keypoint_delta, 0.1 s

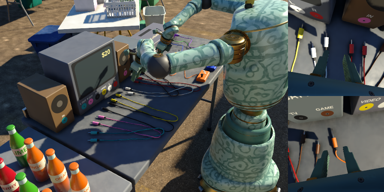R 54 731 1399, -33 93 17, 46 0 89, 32. L -79 730 1179, -31 93 21, 53 -2 85, 32. Base. Camera 804, -3 59 81, 100 4 0

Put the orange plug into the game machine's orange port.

R500500499 L500500499 B500500500
